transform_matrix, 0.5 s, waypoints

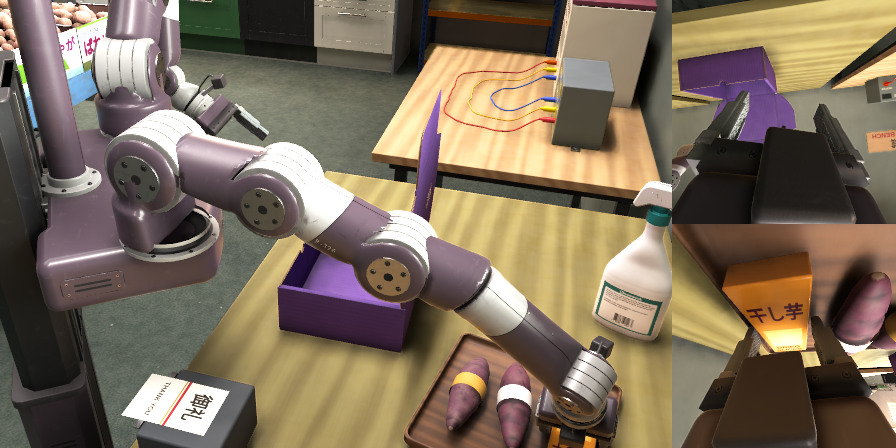R 582 -459 901, 41 30 -87, -69 72 -8, 74. L 293 311 1071, 66 -45 -60, 70 66 26, 94. Base. Camera 3 -943 1659, 31 79 -52, 93 -36 2
right matrix: -0.596 -0.693 0.406 0.582 -0.632 0.716 0.295 -0.459 -0.495 -0.080 -0.865 0.901; gripper: 0.074
left matrix: -0.277 0.699 0.659 0.293 0.594 0.664 -0.455 0.311 -0.755 0.265 -0.599 1.071; gripper: 0.094
base: 0.000 0.000 0.000

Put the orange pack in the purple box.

right matrix: -0.595 -0.693 0.407 0.582 -0.631 0.717 0.296 -0.460 -0.497 -0.081 -0.864 0.893; gripper: 0.070
left matrix: -0.277 0.699 0.659 0.293 0.594 0.664 -0.454 0.311 -0.755 0.266 -0.599 1.071
